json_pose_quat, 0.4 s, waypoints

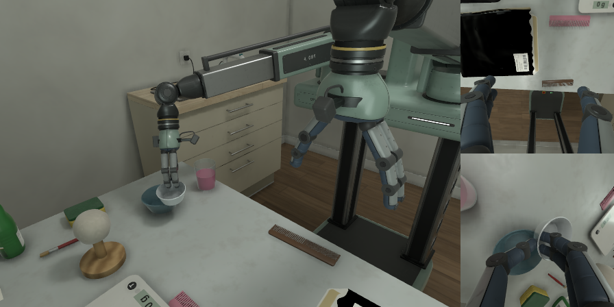R 694 -306 92, 25 29 -92, 60 70 38, 0, tips 0 -8 145, 12 9 147, -12 9 146. L 678 160 293, 0 0 -100, 0 -100 0, 126, tips 0 75 145, 12 -74 147, -12 -74 147. Camera 1027 316 509, -60 -67 -44, -73 68 -5
{"right": {"position": [0.694, -0.306, 0.092], "rotation": [0.068, 0.338, 0.921, 0.183], "gripper": 0.000, "thumb": [0.000, -0.008, 0.145], "index": [0.012, 0.009, 0.147], "middle": [-0.012, 0.009, 0.146]}, "left": {"position": [0.678, 0.160, 0.293], "rotation": [0.000, -1.000, 0.000, 0.000], "gripper": 0.126, "thumb": [0.000, 0.075, 0.145], "index": [0.012, -0.074, 0.147], "middle": [-0.012, -0.074, 0.147]}}

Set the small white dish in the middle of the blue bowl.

{"right": {"position": [0.695, -0.370, 0.091], "rotation": [0.068, 0.335, 0.922, 0.180], "thumb": [0.000, 0.004, 0.139], "index": [0.012, -0.002, 0.141], "middle": [-0.012, 0.000, 0.142]}, "left": {"position": [0.678, 0.161, 0.293]}}
